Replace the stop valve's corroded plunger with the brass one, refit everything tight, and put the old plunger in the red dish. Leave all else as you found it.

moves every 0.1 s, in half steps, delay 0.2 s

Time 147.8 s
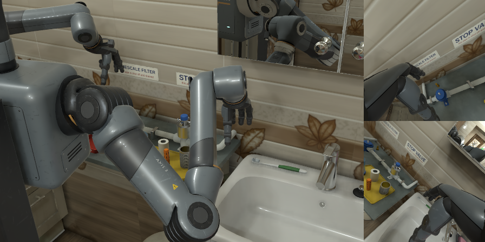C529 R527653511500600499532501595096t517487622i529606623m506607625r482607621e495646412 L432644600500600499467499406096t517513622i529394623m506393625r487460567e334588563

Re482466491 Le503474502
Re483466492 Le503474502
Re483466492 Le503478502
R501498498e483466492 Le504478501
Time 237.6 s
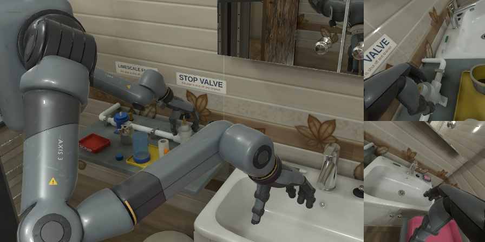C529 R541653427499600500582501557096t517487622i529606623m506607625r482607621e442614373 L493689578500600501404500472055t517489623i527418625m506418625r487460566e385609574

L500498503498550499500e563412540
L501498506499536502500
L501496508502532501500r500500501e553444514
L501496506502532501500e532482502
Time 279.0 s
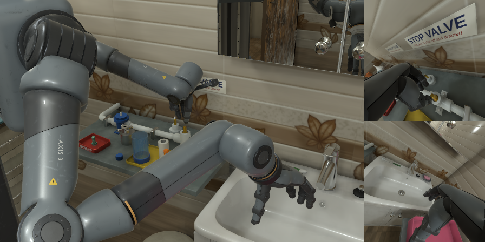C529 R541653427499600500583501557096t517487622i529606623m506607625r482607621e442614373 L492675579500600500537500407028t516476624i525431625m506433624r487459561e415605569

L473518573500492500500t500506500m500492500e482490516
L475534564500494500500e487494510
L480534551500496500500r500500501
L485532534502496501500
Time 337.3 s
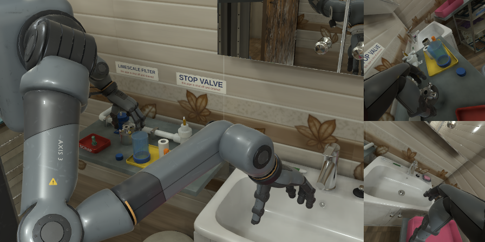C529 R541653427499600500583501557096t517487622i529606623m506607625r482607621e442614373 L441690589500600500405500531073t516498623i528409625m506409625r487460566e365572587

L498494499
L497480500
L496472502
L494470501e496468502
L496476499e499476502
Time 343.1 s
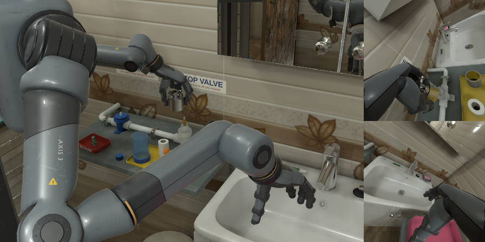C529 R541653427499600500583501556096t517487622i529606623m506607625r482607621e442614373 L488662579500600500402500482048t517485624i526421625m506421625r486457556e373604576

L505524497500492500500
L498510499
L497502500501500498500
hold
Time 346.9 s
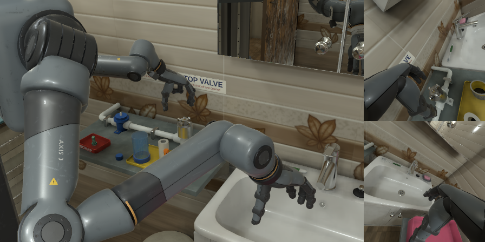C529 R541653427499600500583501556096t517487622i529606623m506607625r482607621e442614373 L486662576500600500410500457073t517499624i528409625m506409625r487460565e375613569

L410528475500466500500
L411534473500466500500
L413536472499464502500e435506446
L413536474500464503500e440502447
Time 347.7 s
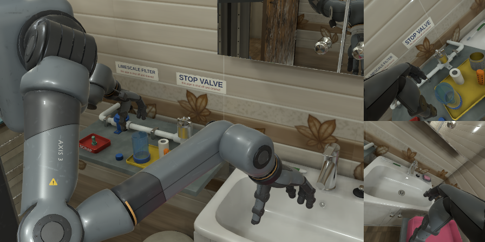C529 R541653427499600500582501557096t517487622i529606623m506607625r482607621e442614373 L447673566500600501445501416073t517498624i528409625m506409625r487460567e345616548

L462572487500470500500e498518455
L478568493500474500500e511522463
L490556497500478500500e518522474
L496540499500484500500
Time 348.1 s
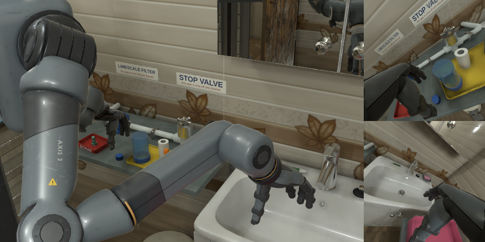C529 R541653427499600500582501557096t517487622i529606623m506607625r482607621e442614373 L436688562500600500467500406073t517498624i528409625m506409625r487460567e340617536

L498522499
L500506500
hold
hold
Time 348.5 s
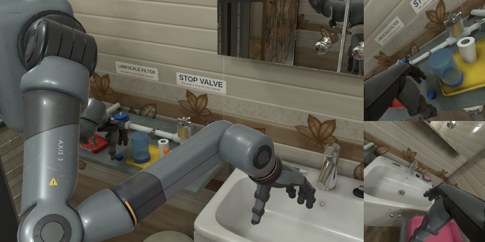C529 R541653427499600500583501556096t517487622i529606623m506607625r482607621e442614373 L435695562500600500476500403073t517498624i528409625m506409625r487460567e343621532

hold
L500514500t500495500i499505500m500505500
L500526500t500489500i499511500m500511500
L500528500t500489500i499512500m500512500
L500524500t500489500i499512500m500512500
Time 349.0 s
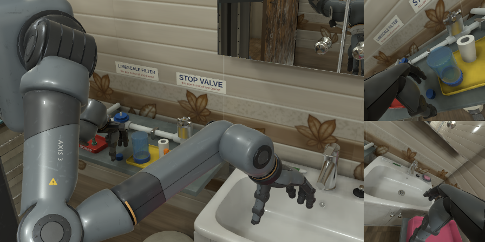C529 R541653427499600500583501556096t517487622i529606623m506607625r482607621e442614373 L435697562500600500476500403069t517496624i527411625m506411625r487460567e343621532

Lt500490500i500505500m500505500
Lt500492500i500505500m500505500
L498500499t500498500i500504500m500504500
Lt500502500i500501500m500501500
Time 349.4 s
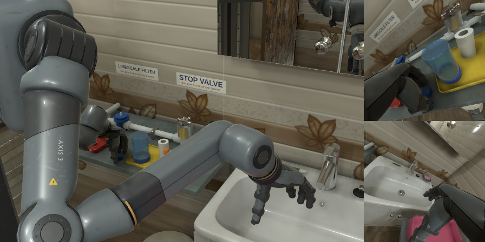C529 R541653427499600500583501557096t517487622i529606623m506607625r482607621e442614373 L435701562500600500476500403043t517483624i526424625m506423625r487460567e345622532

Lt500494499i500504499m500504499r500500499
Lt500498500i500501500m500501500r500501500
Lt500494499i500503499m500503499r500500499
Lt500501500i500499500m500500501r500500501
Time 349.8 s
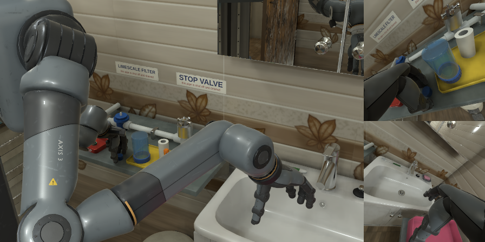C529 R541653427499600500583501557096t517487622i529606623m506607625r482607621e442614373 L435701562500600500476500403036t517479624i526427624m506427624r487460566e344622531

Lt500498500i500502500m500502500
Lt500494500i499507500m500507500
Lt500496500i499509500m500505500
Lt500496500i500504500m500505500
Lt500497500i500504500m500505500
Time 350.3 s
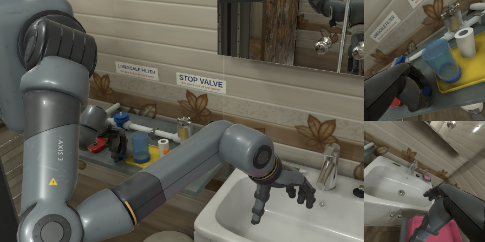C529 R541653427499600500583501557096t517487622i529606623m506607625r482607621e442614373 L435701562500600500476500403027t517475623i525432624m506432624r487460567e344622531

Lt500497499i500501500m500502499r500500499
Lt501485496i499508498m500507497r500500497
Lt503473490i499513495m500511494
L500498500t504471489i499516495m500512495r500500497
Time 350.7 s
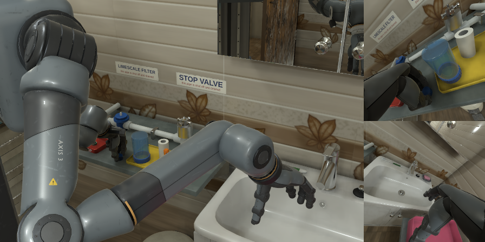C529 R541653427499600500583501557096t517487622i529606623m506607625r482607621e442614373 L435701562500600500476500403020t517472623i525435625m506436624r487460567e344622531

L500486500t504475491r500500497
L500470500500498500500t503482494i499513496m500507498r500500497
L500452500500492500500t503484495r500500497
L502436501502486501500t503485496i499512497m500505499r500500497e497498495
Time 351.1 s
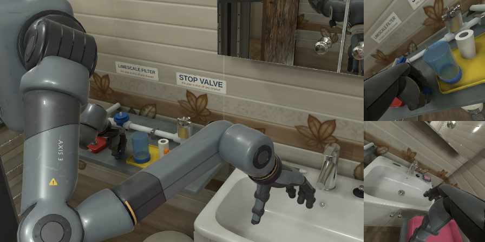C529 R541653427499600500583501557096t517487622i529606623m506607625r482607621e442614373 L435699562500600500476500403016t516469622i525435625m506439623r487460563e344622531

L504422501502480501500t502487496i499510497m500504498e503504492
L510414503500478500500t502486496i499511497r500499497e514512488
L528414507500476500500e539526490
L547420514500476500500r500499498e568538498
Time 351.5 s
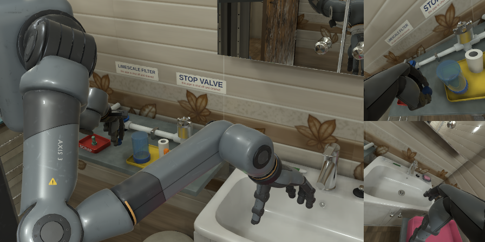C529 R541653427499600500583501557096t517487622i529606623m506607625r482607621e442614373 L436684562500600501488501401017t517470623i525435625m506439623r487460560e343622530

L568440521499476502500e596544505
L584460526499476502500t502488497i499509497m500503499r500499499e617540511
L593478528502474501500t502490498m500502500e624530514
L594492529502474501500t502488496m500503499r500499499e624520514
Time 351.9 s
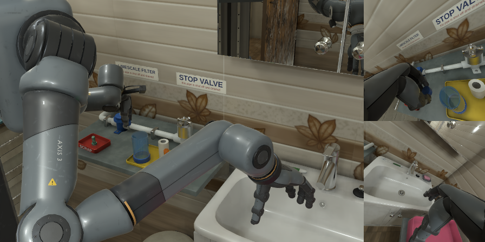C529 R541653427499600500583501557096t517487622i529606623m506607625r482607621e442614373 L447668565500600500507500400017t517470623i525436625m506439623r487459557e357629529

L594496529500476500500t503486496i499509497m500504499e621508514
L594496529501476498500t503485495e616498515
L593496528501476498500t503485495i499511497m500505498e613488513
L589498527501478498500t502484495e607478513
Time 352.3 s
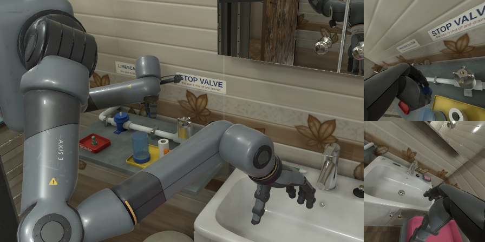C529 R541653427499600500583501556096t517487622i529606623m506607625r482607621e442614373 L471666572499600500528500404017t517470623i525436624m506439623r486457556e391633532

L578502524501480498500
L564506520500484500500i499512496
L544512515498488499500
L527516508500492497500
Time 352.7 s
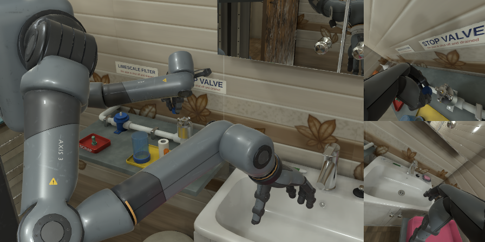C529 R541653427499600500583501556096t517487622i529606623m506607625r482607621e442614373 L487667576499600500541501409016t517470623i525435625m506439623r486457556e408629534

L511510506501494498500
Lt502488497i499510497m500503499
L500500500t502491498i499508498m500502500
hold
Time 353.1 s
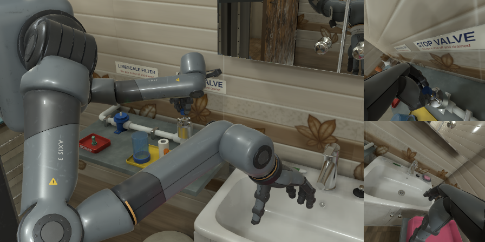C529 R541653427499600500583501556096t517487622i529606623m506607625r482607621e442614373 L493669578499600500547500412017t517470623i525436625m506439623r486457556e417626535

Lm500502499
hold
hold
L498504499t502491498m500501500
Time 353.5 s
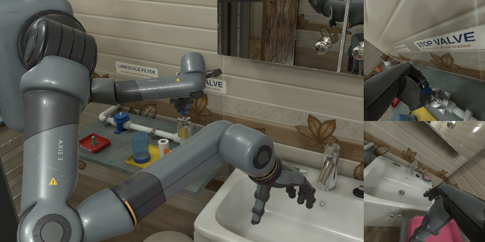C529 R541653427499600500583501557096t517487622i529606623m506607625r482607621e442614373 L493669578499600500547500412017t517471623i525436625m506439624r486457556e417626535

L498510496
L500516497
L500518500m500502499
L500514500
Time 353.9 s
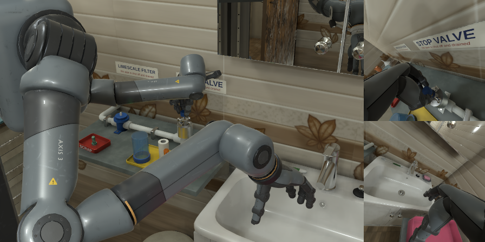C529 R541653427499600500582501557096t517487622i529606623m506607625r482607621e442614373 L492671578499600500547500412018t517471623i525436625m506438624r486457556e417626534

L500512500
L500508500
Lt501491497
Lt501489497i499509497
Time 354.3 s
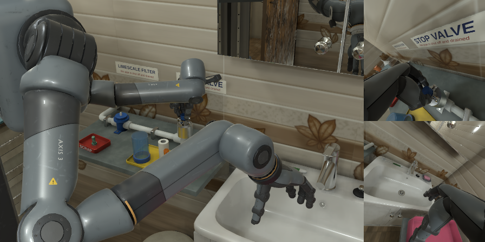C529 R541653427499600500582501557096t517487622i529606623m506607625r482607621e442614373 L492674578499600500547500412017t517471623i525436625m506438624r486457556e417626534

Lt501487497i499510497m500503499
Lt502485495i499511496m500505498
Lt502483495i499512496
Lt502484495
hold
